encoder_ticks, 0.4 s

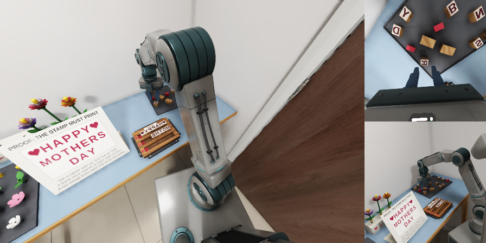R joints -19 22 -6 95 3 64 36, 550 128 70, 0 1 -100, -40 -92 -1, 32. Torso joints 327. Camera -4 129 531, 59 -18 -79, -28 -96 0
1827,2298,1975,3124,2084,2773,2453,32,327

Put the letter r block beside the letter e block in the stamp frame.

1825,2327,1959,3108,2096,2761,2525,32,327
